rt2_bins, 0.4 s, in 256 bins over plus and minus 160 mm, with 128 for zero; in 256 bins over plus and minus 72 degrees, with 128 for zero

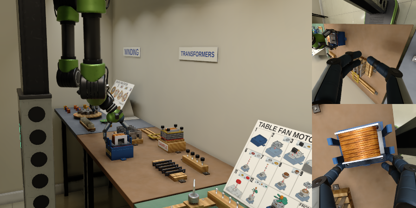R 266 41 895, 0 -26 -97, -99 10 -3, 89, tips 0 -53 145, 12 56 146, -12 49 146. L 244 402 992, 0 -64 -77, 0 77 -64, 13, tips 0 16 145, 12 -14 146, -12 -14 146. Base. Camera -216 -1375 1340, 44 88 -17, 90 -44 2

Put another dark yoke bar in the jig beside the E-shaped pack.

0 128 127 128 128 128 128 67 128 124 128 128 134 128 128 130 128 128 128 128 128 128 128 229 128 128 128 128 128 128 128 128 128 128 128 128
